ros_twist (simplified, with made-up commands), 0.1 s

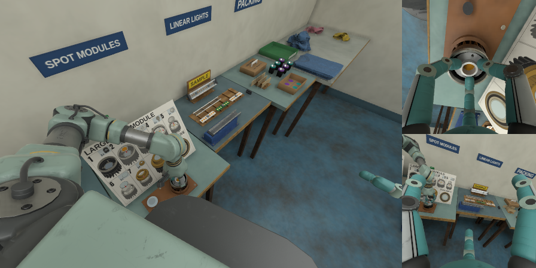R 386 -219 485, 43 90 -8, 87 -44 -22, 142, tips 0 -82 147, 71 41 147, -71 41 147. L 340 258 76, 0 0 -100, -43 90 0, 30, tips 0 24 146, 20 -11 146, -20 -10 146. Base. Head 25 50. Camera 94 33 757, 58 27 -77, 42 -91 0

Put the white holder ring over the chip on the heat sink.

right_twist: {linear: {x: 0.000, y: 0.000, z: 0.000}, angular: {x: 0.00, y: 0.00, z: 0.00}}
right_gripper: {position: 0.142}
right_thumb: {thumb_x: 0.000, thumb_y: 0.000, thumb_z: 0.000}
right_index: {index_x: 0.000, index_y: 0.000, index_z: 0.000}
right_middle: {middle_x: 0.000, middle_y: 0.000, middle_z: 0.000}
left_twist: {linear: {x: 0.000, y: 0.000, z: 0.000}, angular: {x: 0.00, y: 0.00, z: 0.00}}
left_gripper: {position: 0.038}
left_thumb: {thumb_x: 0.000, thumb_y: 0.000, thumb_z: 0.000}
left_index: {index_x: 0.012, index_y: -0.001, index_z: 0.000}
left_middle: {middle_x: 0.000, middle_y: 0.000, middle_z: 0.000}
cmd_vel: {linear: {x: 0.000, y: 0.000}, angular: {z: 0.00}}
head: {pan: 0.00, tilt: 0.00}
